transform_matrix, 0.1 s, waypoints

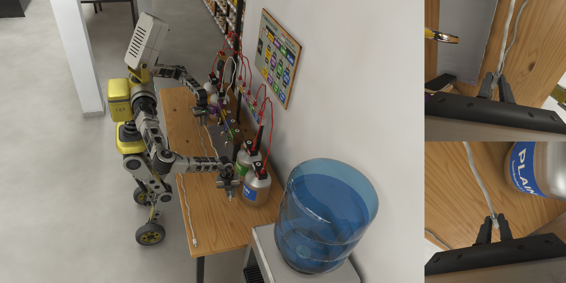R 413 -510 104, 18 -8 -98, 94 -28 20, 16. L 394 66 99, 6 -8 -100, -100 -8 -5, 16. Base. Camera 65 -1419 1321, 19 72 -67, 97 -22 4
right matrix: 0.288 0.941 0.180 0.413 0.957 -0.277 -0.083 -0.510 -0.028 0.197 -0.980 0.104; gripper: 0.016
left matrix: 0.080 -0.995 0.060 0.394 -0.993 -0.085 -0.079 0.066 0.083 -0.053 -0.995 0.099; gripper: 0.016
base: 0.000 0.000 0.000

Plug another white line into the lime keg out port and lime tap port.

right matrix: 0.414 0.860 0.299 0.415 0.900 -0.436 0.008 -0.507 0.137 0.266 -0.954 0.135; gripper: 0.000
left matrix: 0.112 -0.989 0.098 0.394 -0.961 -0.133 -0.242 0.064 0.252 -0.067 -0.965 0.127; gripper: 0.000
